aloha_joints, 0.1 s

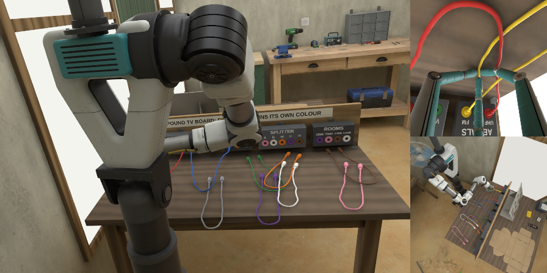R joints 47 3 -104 97 11 -75 20, 449 249 15, 50 27 -82, -5 96 28, 8, tips 0 -10 199, 9 6 199, -9 6 199. Torso joints 483. Base. Camera -497 -338 616, 87 29 -40, 27 -96 -11
[0.825, 0.053, -1.808, 1.687, 0.183, -1.310, 0.357, 0.05, 0.000, -0.010, 0.199, 0.009, 0.006, 0.199, -0.009, 0.006, 0.199, 0.483, 0.000, 0.000, 0.000]

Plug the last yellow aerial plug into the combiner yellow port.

[0.822, 0.052, -1.810, 1.677, 0.181, -1.301, 0.358, 0.01, 0.000, -0.006, 0.199, 0.005, 0.004, 0.199, -0.006, 0.003, 0.199, 0.483, 0.000, 0.000, 0.000]
